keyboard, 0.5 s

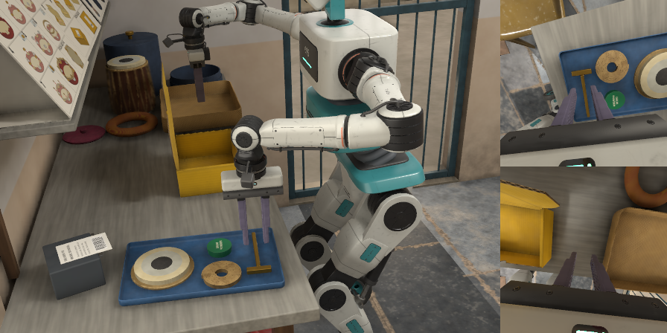R -206 641 1771, 1 100 1, -15 -1 99, 34. L -34 729 1060, 0 100 0, -100 0 -8, 34. Base. Camera 803, -3 46 89, 100 6 0

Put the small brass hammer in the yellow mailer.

L> f20 s1
